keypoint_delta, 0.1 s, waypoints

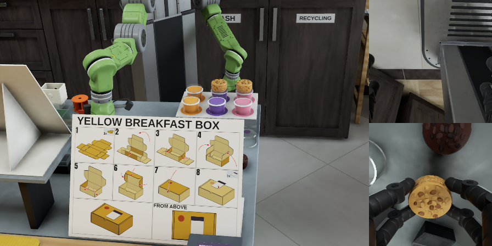R -285 771 1248, -9 100 -2, 28 0 -96, 33, tips 19 -25 146, 18 24 146, -18 25 146, -18 -26 146. L 135 1006 1927, -14 97 21, -83 0 -56, 126, tips 18 74 147, 18 -74 147, -18 -74 147, -18 74 147. Base. Camera 1604, -3 50 87, 100 5 0

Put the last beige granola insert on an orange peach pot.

R523482493503500485499500515t500509497i500486496m500485495r500515495 L500500500 B500500500
